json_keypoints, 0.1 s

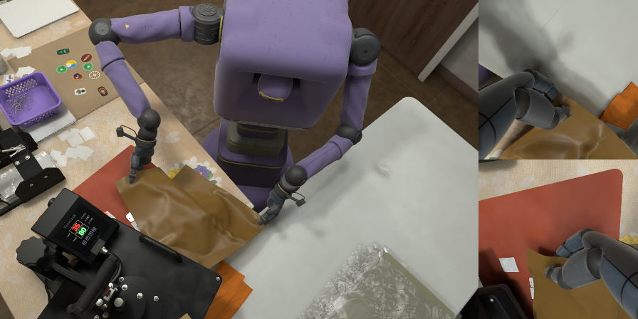R 521 -426 160, 97 0 -25, -25 -16 -95, 0, tips 24 34 105, 26 48 106, 7 48 106. L 573 5 57, 68 -71 -18, 6 -19 98, 0, tips 24 -35 104, 26 -48 106, 7 -48 106. Camera 1002 -172 1279, -47 6 -88, -8 99 11
{"right": {"points": [404.6, -425.1, 190.2, 523.1, -424.0, 169.2, 518.1, -427.2, 150.2], "thumb": [23.9, 34.2, 104.7], "index": [26.3, 47.9, 105.9], "middle": [7.2, 47.8, 105.8]}, "left": {"points": [491.0, 89.7, 78.3, 573.7, 2.9, 66.8, 572.6, 6.8, 47.2], "thumb": [24.0, -35.2, 104.4], "index": [26.3, -48.1, 106.1], "middle": [7.2, -48.1, 106.1]}}

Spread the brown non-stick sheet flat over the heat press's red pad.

{"right": {"points": [405.6, -426.0, 192.4, 524.1, -424.9, 171.5, 519.1, -428.2, 152.4], "thumb": [24.0, 37.1, 104.0], "index": [26.3, 45.2, 104.6], "middle": [7.2, 45.2, 104.6]}, "left": {"points": [481.7, 96.8, 93.9, 564.3, 9.9, 82.5, 562.9, 13.4, 62.9], "thumb": [24.2, -37.6, 103.3], "index": [26.3, -45.0, 105.0], "middle": [7.2, -45.0, 105.0]}}
